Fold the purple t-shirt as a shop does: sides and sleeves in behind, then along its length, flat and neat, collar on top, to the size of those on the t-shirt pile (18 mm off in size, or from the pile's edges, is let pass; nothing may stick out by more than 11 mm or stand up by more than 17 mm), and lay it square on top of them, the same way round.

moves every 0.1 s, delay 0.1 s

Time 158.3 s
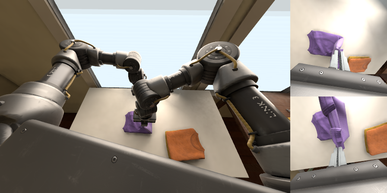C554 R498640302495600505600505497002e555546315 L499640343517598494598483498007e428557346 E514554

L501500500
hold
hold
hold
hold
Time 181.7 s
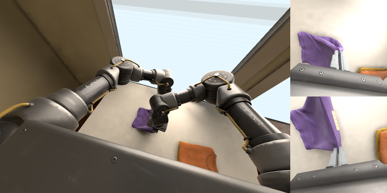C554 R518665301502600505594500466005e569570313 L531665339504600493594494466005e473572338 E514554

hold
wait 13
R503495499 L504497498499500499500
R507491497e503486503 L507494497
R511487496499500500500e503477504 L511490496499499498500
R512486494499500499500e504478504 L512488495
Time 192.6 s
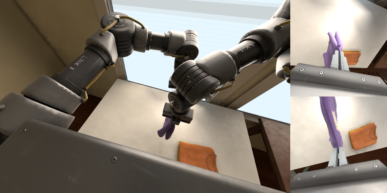C554 R536616295509600502594492466005e580517309 L549616333515598489593482467004e479535337 E514554

hold
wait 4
B500500496
B500500487
B500500475
B500500464
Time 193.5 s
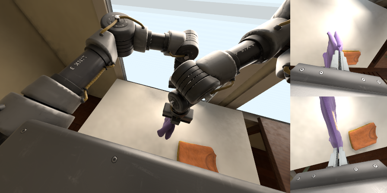C554 R536616295509600502594492466005e581517308 L549615333515598489593482467004e481535337 E514554

L503500498 B500500455
B500500446
R501499499 B500500439
B500500431
R501499499500501500500 B500500425
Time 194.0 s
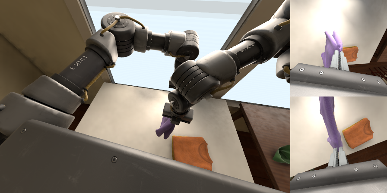C554 R536615295509600502594492466005e582517307 L549616332515598489593482467004e482535337 E514554

R501500499 L501499499 B500500420
B500500417
L501499499500501500500 B500500415
B500500415
B500500416
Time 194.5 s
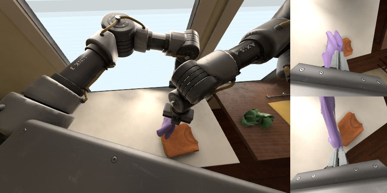C554 R536616294509600502593492465005e583517306 L550615332515598489593482467004e483535337 E514554

B500500418
B500500421
B500500428
B500500433
L499500500 B500500442
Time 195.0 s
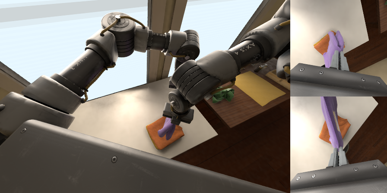C554 R536616294509600502594492465005e582517307 L549615332514598489593482467004e482535337 E514554

B500500450
B500500459
B500500469
L498500501 B500500479
R498500500 B500500490
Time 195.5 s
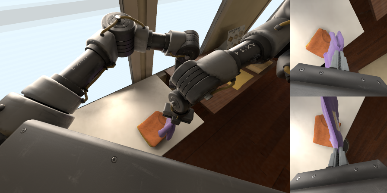C554 R536616295509600502594492465005e580517309 L549616333514598489593483467004e480535337 E514554

L497499501500499499500
L498499500
hold
hold
hold
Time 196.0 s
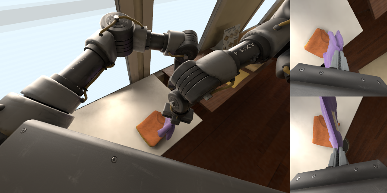C554 R536616294509600502593492465005e580517309 L549615333515598489593482467004e479535337 E514554

hold
hold
hold
hold
hold
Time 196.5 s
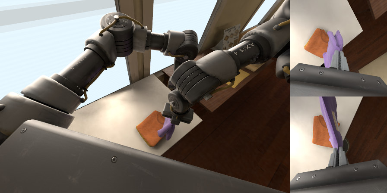C554 R536616294509600502593492465005e580517309 L549615333515598489593482467004e479535337 E514554

hold
hold
hold
hold
hold
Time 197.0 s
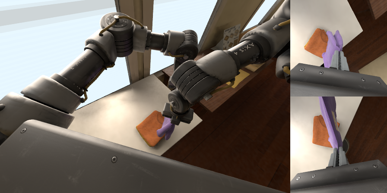C554 R536616294509600502593492465005e580517309 L549615333515598489593482467004e478535337 E514554

hold
hold
hold
hold
R501500501500498500500 L499500502500498500500
R503499502500496500500 L498500504500497500500
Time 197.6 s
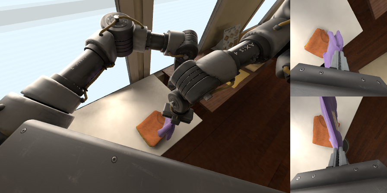C554 R536616294509600502594492466005e580517309 L549615333515598489593482467004e478535337 E514554

R505499503500494500500 L498500506500495500500
R507499504500493500500 L498500506500494500500
R508500505500492500500 L497500508500492500500
R509500506500491501500 L496500509500491500500
R510500507501490501500 L496500510500490499500
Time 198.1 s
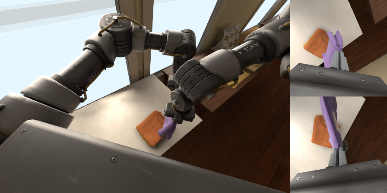C554 R538615296509600503597492476005e584518308 L548616336516598490596482477004e476536338 E514554

R511500508501489501500 L496500511500489499500
R512500510500488501500 L495499512500487499500
R513500511500487501500 L494499513500486499500
R515500512500485501500 L494500513500485499500e491496503
R516500513500484501500 L494500514500485499500e490494503
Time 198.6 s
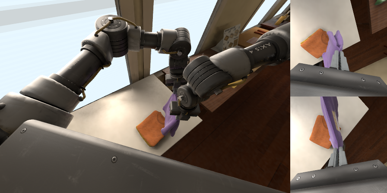C554 R544616301506600505600494495005e594519306 L546615341520598494598480496004e472537340 E514554

R517499515500483501500 L493499514500484499500e490495503
R517499516500483501500 L493499513500483499500e489500504
R517500517501483501500 L493500513501482499500
R517500518500483501500 L493500513501482499500
R517500519500483501500 L494500512500483499500
